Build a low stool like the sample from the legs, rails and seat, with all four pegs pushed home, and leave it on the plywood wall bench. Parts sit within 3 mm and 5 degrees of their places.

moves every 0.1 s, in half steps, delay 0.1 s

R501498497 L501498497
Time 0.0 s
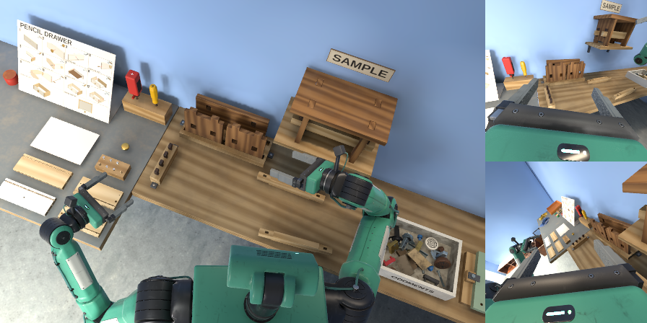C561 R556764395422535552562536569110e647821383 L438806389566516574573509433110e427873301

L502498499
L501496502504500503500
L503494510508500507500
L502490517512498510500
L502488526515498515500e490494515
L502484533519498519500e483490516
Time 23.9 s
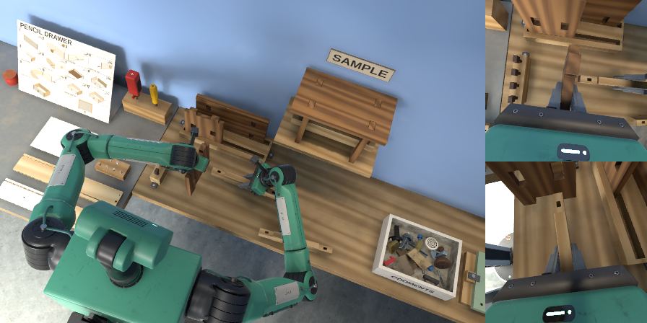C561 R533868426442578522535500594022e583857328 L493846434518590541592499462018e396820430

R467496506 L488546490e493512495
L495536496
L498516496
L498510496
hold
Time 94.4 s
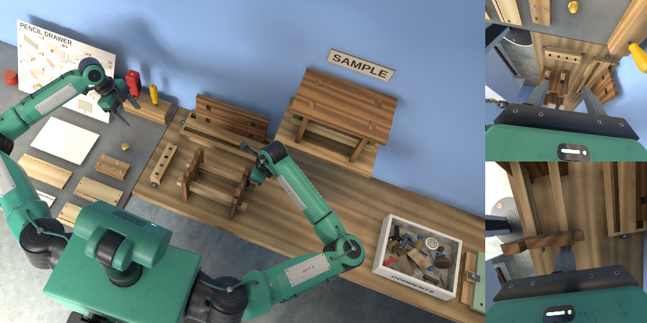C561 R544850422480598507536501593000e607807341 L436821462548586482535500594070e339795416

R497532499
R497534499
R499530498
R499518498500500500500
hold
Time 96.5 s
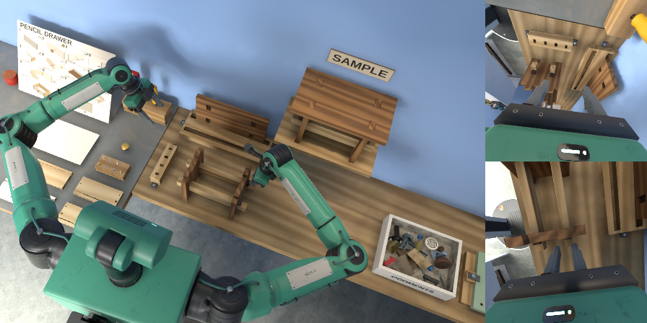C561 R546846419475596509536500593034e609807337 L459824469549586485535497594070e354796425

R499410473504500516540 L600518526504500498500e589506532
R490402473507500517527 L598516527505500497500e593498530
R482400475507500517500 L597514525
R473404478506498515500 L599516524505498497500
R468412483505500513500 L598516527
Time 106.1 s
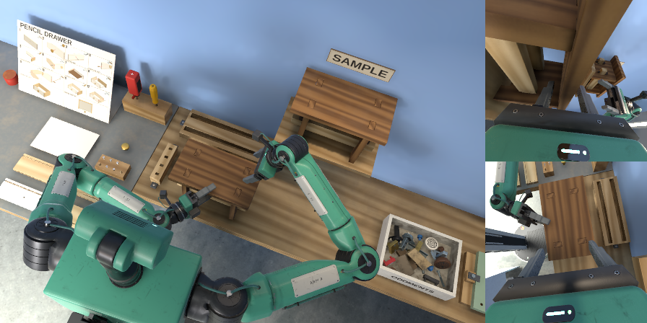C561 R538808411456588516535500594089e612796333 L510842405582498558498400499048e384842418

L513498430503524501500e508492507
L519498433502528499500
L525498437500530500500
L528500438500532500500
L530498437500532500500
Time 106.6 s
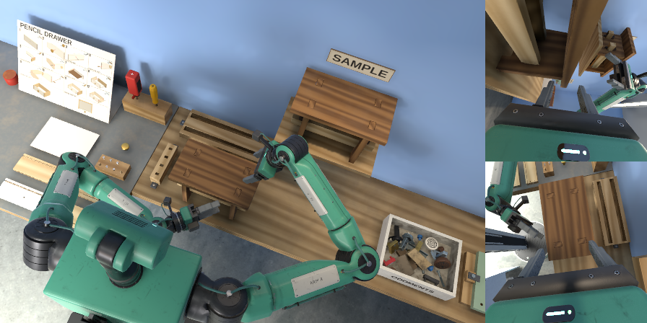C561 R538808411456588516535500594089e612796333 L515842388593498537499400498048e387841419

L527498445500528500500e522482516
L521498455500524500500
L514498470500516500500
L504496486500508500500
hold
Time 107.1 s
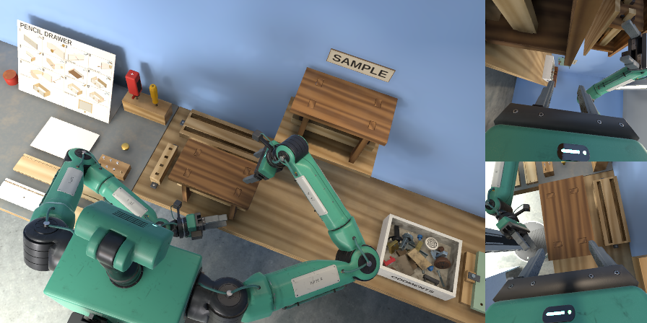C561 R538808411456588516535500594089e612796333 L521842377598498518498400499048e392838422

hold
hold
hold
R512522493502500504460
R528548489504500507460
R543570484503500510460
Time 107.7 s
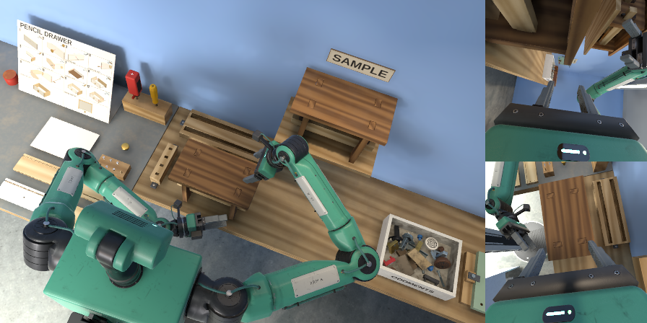C561 R539810411455588517535500594077e613796331 L520842377598498517498400499048e392837422

R549578481504500512460
R547586482506500515463
R540590486507500517500
R530594489508500519500
R521596493509502520500
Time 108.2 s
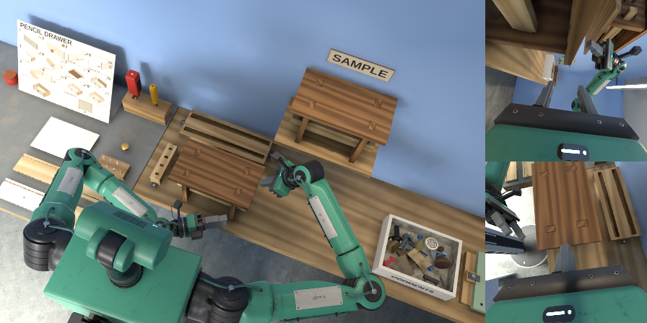C561 R551831407445581520535500594000e616803311 L521842377598498517499400499048e392837422

R512596496509502522500
R504594500510502527500
R495594503511500528500e492536486
R488592507511500528500
R483592507512500527500
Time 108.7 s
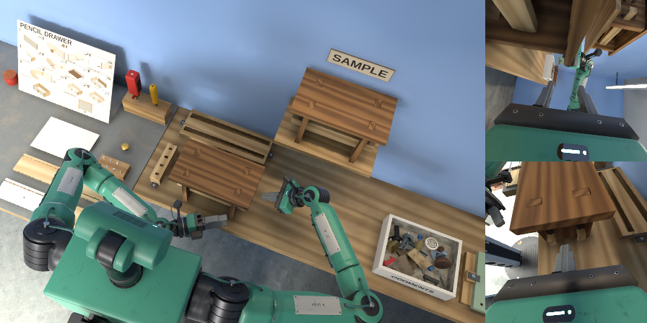C561 R554857406429565527536500593000e615811301 L521842377598498517499400499048e392837422

R480588509512502527500
R470570511509502522500
R457548514505500513500
R450528517503500505500
R454516515
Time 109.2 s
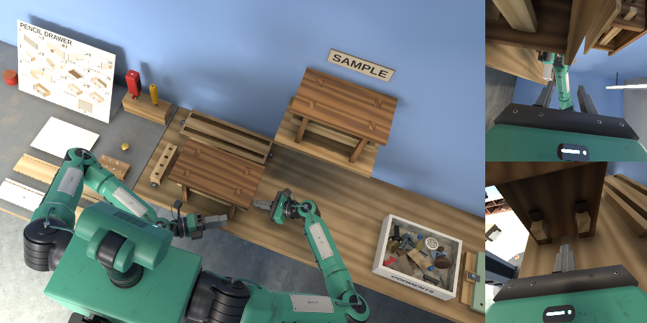C561 R548877409417546532536500593000e610826303 L521842377598498517499400499048e392837422

R471504509
hold
hold
R499498498
hold
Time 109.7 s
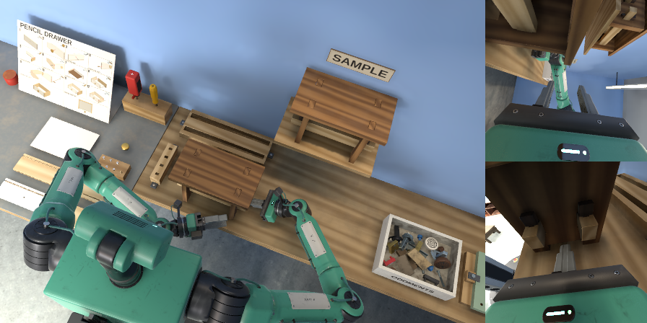C561 R542879411417545532536500593000e609829306 L521842377598498517499400499048e392837422

hold
R491498500
R486498503
R482498505
R480498506
R480498504
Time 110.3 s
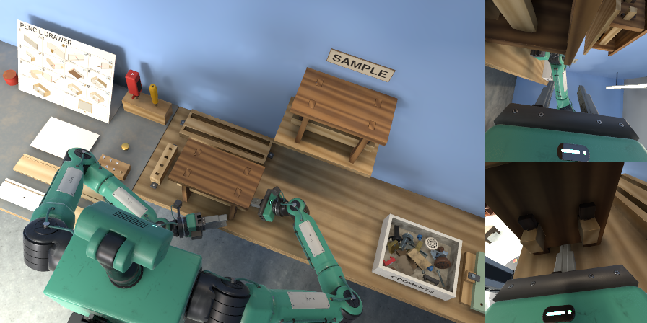C561 R539879412417545532536500593000e608830307 L521842377598498517499400499048e392837422

R481498503
hold
hold
hold
R489496501
R488496502
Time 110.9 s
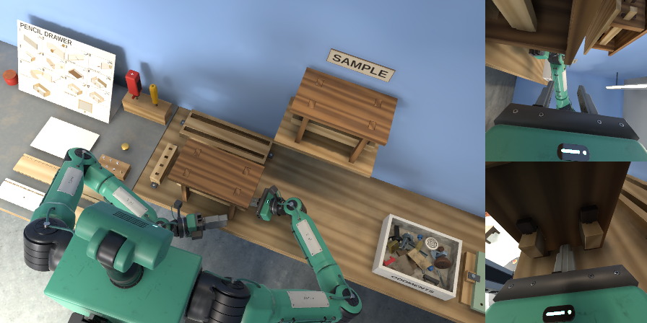C561 R537880413417545532536500593000e608830309 L521842377598498517499400499048e392837422

R488498502
hold
hold
hold
R520492491
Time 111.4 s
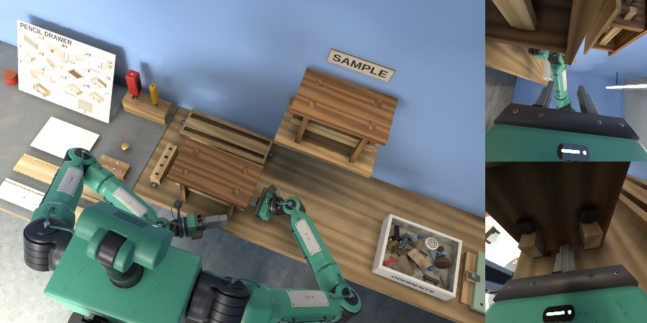C561 R536880413417546532536500593000e608831309 L521842377598498517499400499048e392837422

R544486481
R564480475
R565476472500500500523
R564464475
R556452477500500500540
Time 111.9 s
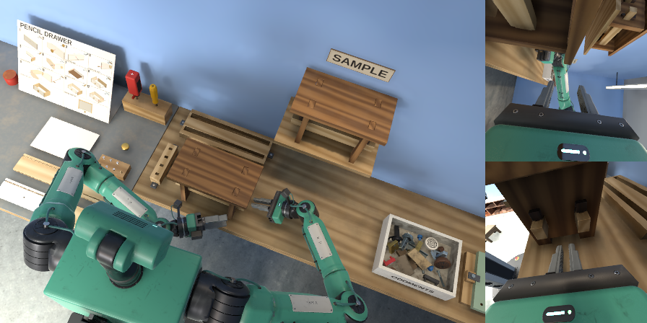C561 R549875408417546532536500593022e610826303 L521842377598498517499400499048e392837422

R546448480500500500540
R536454483500500500526e512464484
R519472490
R505488497
hold
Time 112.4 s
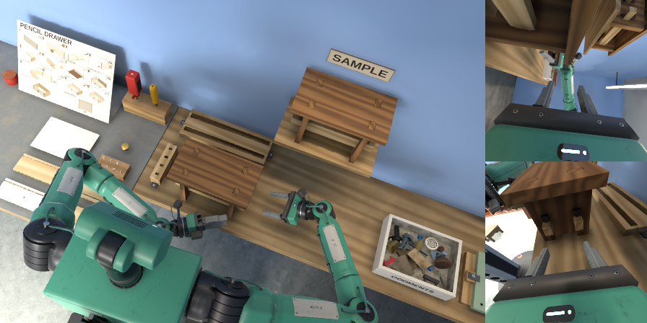C561 R559866404417545533537500593070e614817297 L521842377598498517498400499048e392837422

hold
hold
hold
hold
hold
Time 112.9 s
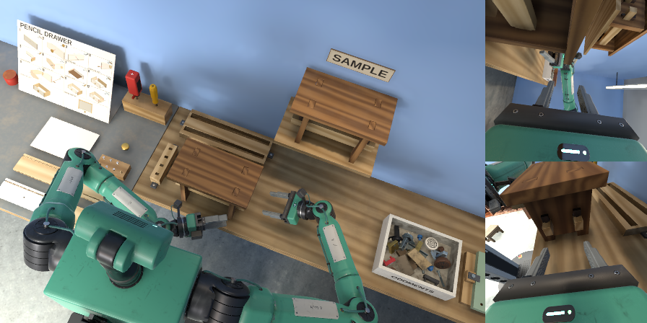C561 R559866405417545532537500593070e614817297 L521842377598498517499400499048e392837422

hold
hold
hold
hold
hold
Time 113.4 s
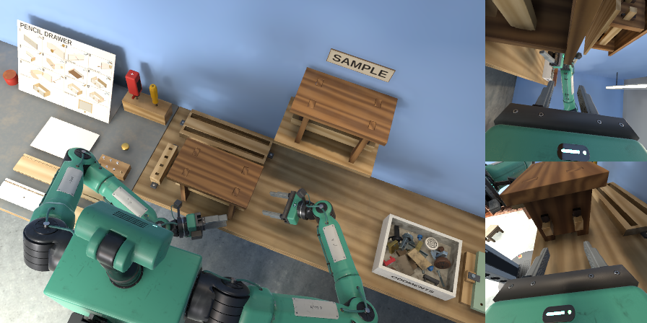C561 R559866405417545532537500593070e614817297 L521842377598498517499400499048e392837422

done
